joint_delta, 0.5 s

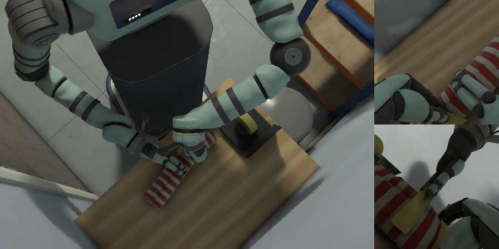R joints -12 20 -28 103 -9 0 26, 385 -112 35, 61 36 -71, 66 27 70, 50, tips 12 9 105, 17 71 105, 3 72 106. L joints 74 15 -88 89 89 -93 147, 367 -70 81, -38 -22 -90, -82 -37 44, 0, tips 12 -35 106, 16 -44 106, 4 -40 107. Torso joints 374. Base. Camera 533 -165 1335, -18 10 -98, 48 88 0

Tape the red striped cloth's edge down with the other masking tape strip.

R501499500496499502499485t501519498i500486499m500491499 L500497488481470500505500t503476490i500516493m500507496 B500500500
